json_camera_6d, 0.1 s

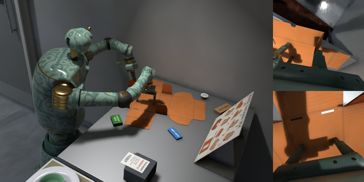R 60 68 1693, -6 84 54, -98 -16 15, 99. L -15 -87 1802, 22 89 40, 24 -45 86, 0. Base. Camera 980, 6 -84 -54
{"right": {"position": [0.060, 0.068, 1.693], "rotation": [-0.212, 0.516, -0.830, -0.975, -0.162, 0.149], "gripper": 0.099}, "left": {"position": [-0.015, -0.087, 1.802], "rotation": [-0.945, 0.093, 0.314, 0.241, -0.452, 0.859], "gripper": 0.000}, "base": [0.000, 0.000, 0.000]}

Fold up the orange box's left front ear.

{"right": {"position": [0.059, 0.078, 1.699], "rotation": [-0.218, 0.512, -0.831, -0.975, -0.156, 0.159], "gripper": 0.100}, "left": {"position": [-0.023, -0.050, 1.786], "rotation": [-0.944, 0.094, 0.317, 0.271, -0.328, 0.905], "gripper": 0.000}, "base": [0.000, 0.000, 0.000]}
